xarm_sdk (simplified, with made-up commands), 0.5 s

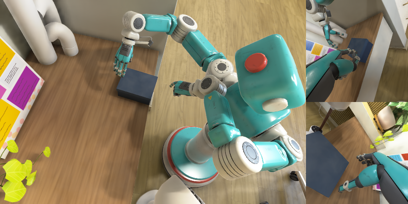R 338 -348 129, 4 3 -100, 74 67 5, 63, tips 10 -8 81, 14 69 82, 3 70 83, -9 69 80, -19 67 68. L 214 -169 128, 0 -1 -100, -41 91 -1, 0, tips 22 -51 63, 19 -72 80, 4 -26 42, -6 -25 39, -15 -25 36. Camera 537 60 725, -33 -35 -88, -87 48 13
right.set_servo_cartesian([337.8, -348.0, 129.0, 177.1, 0.3, 132.5])
right.set_gripper_position(850)
right.move_thumb(10.5, -8.0, 81.2)
right.move_index(13.6, 68.5, 82.4)
right.move_middle(3.0, 70.1, 82.7)
right.move_ring(-8.7, 69.5, 80.1)
right.move_little(-18.6, 66.9, 68.1)
left.set_servo_cartesian([214.3, -169.2, 128.2, -179.3, 0.0, -155.6])
left.set_gripper_position(0)
left.move_thumb(22.0, -51.4, 62.5)
left.move_index(19.1, -72.3, 80.1)
left.move_middle(3.5, -26.4, 42.0)
left.move_ring(-6.4, -24.8, 38.9)
left.move_little(-14.6, -25.0, 35.6)

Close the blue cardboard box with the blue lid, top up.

right.set_servo_cartesian([339.9, -348.6, 129.1, 177.1, 0.2, 132.5])
right.move_thumb(10.4, -8.0, 81.3)
right.move_index(13.6, 69.9, 82.4)
right.move_middle(3.0, 70.2, 82.7)
right.move_ring(-8.7, 69.6, 80.1)
right.move_little(-18.6, 67.0, 68.0)
left.set_servo_cartesian([213.9, -168.8, 127.7, -179.3, -0.1, -155.6])
left.move_thumb(21.8, -52.2, 62.1)
left.move_index(19.2, -72.2, 80.1)
left.move_middle(3.4, -27.1, 42.1)
left.move_ring(-6.3, -24.9, 39.5)
left.move_little(-14.6, -24.6, 35.6)
